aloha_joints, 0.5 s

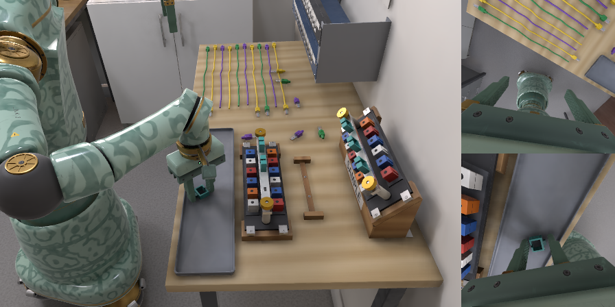R joints 77 83 -71 118 115 -102 -43, 424 -407 19, 0 0 -100, -94 -34 0, 37. L joints 136 21 -99 101 -94 105 -136, 457 48 228, 0 0 -100, 0 -100 0, 110. Torso joints 206. Camera 360 -968 625, 18 72 -67, 96 -27 -4
[2.373, 0.360, -1.730, 1.769, -1.641, 1.840, -2.368, 1.00, 1.342, 1.442, -1.236, 2.060, 2.002, -1.781, -0.748, 0.34, 0.206]

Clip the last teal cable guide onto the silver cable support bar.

[2.373, 0.360, -1.730, 1.768, -1.641, 1.840, -2.369, 1.00, 1.374, 1.445, -1.196, 2.038, 2.120, -1.857, -0.923, 0.34, 0.206]
